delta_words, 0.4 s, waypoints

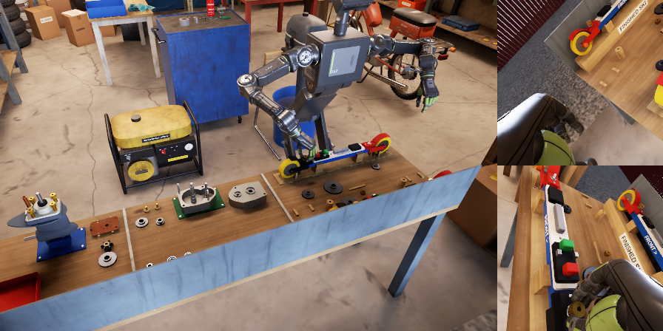R 276 985 1269, 0 100 1, 98 0 -21, 16, tips 15 32 124, 21 63 125, 4 63 125, -13 55 122, -28 57 110. L 874 866 1523, -1 100 0, -11 0 99, 23, tips 15 -21 125, 15 -73 126, 6 -43 74, -10 -40 66, -21 -39 59. Base. Camera 1089, 1 64 77, 100 -1 0

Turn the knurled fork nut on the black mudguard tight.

R right 0 cw 5 close 16t501519494i499488497m500495498r500502500l500502500 L right 0 close 1t500500500i499500500m500500500r500500500l500500500 B500500500
